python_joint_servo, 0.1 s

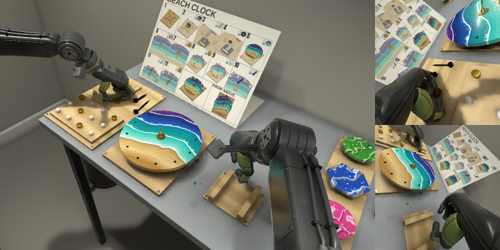R joints 98 41 -95 86 107 -55 -19, 553 -124 78, 0 0 -100, 50 86 0, 10, tips 17 29 106, 17 65 107, 6 43 74, -10 40 66, -22 39 60. L joints 80 76 -86 106 80 -49 9, 488 337 -3, -1 0 -100, -92 40 1, 12, tips 17 -28 106, 18 -66 108, 6 -44 74, -10 -40 66, -22 -39 60. Torso joints 338. Base. Camera 204 -349 571, 48 56 -68, 79 -61 6
right.servo_j([1.710, 0.724, -1.664, 1.505, 1.869, -0.956, -0.327])
right.gripper.move(0.010)
right.move_thumb(0.017, 0.029, 0.106)
right.move_index(0.017, 0.065, 0.107)
right.move_middle(0.006, 0.043, 0.074)
right.move_ring(-0.010, 0.040, 0.066)
right.move_little(-0.022, 0.039, 0.060)
left.servo_j([1.393, 1.320, -1.503, 1.852, 1.401, -0.851, 0.163])
left.gripper.move(0.012)
left.move_thumb(0.017, -0.028, 0.106)
left.move_index(0.018, -0.066, 0.108)
left.move_middle(0.006, -0.044, 0.074)
left.move_ring(-0.010, -0.040, 0.066)
left.move_little(-0.022, -0.039, 0.060)
torso.move(0.338)
base.move(0.000, 0.000, 0.000)

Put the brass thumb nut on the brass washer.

right.move_thumb(0.018, 0.028, 0.106)
right.move_ring(-0.010, 0.040, 0.065)
right.move_little(-0.021, 0.039, 0.060)
left.servo_j([1.394, 1.322, -1.502, 1.853, 1.403, -0.853, 0.162])
left.gripper.move(0.009)
left.move_thumb(0.017, -0.030, 0.105)
left.move_index(0.018, -0.061, 0.105)
left.move_middle(0.006, -0.044, 0.072)
left.move_ring(-0.010, -0.040, 0.063)
left.move_little(-0.021, -0.040, 0.058)
